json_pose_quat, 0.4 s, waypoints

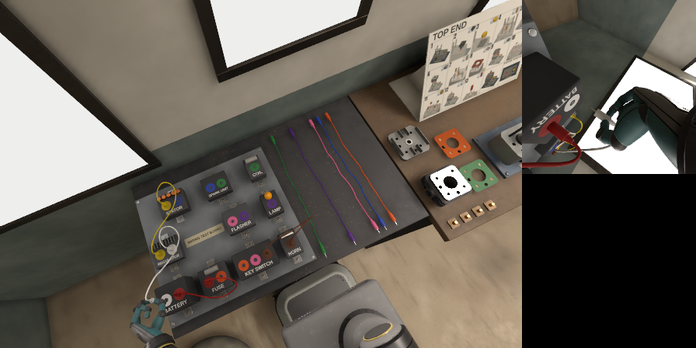R 394 434 154, 84 -38 -40, 38 92 -8, 2, tips 16 28 91, 15 48 92, 5 38 54. Base. Camera 282 130 901, 35 -11 -93, -45 -89 -6
{"arm": {"position": [0.394, 0.434, 0.154], "rotation": [0.532, 0.141, 0.823, -0.138], "gripper": 0.002, "thumb": [0.016, 0.028, 0.091], "index": [0.015, 0.048, 0.092], "middle": [0.005, 0.038, 0.054]}, "base": [0.000, 0.000, 0.000]}

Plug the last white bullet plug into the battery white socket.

{"arm": {"position": [0.386, 0.423, 0.136], "rotation": [0.549, 0.249, 0.778, -0.178], "gripper": 0.000, "thumb": [0.016, 0.033, 0.089], "index": [0.017, 0.043, 0.090]}}
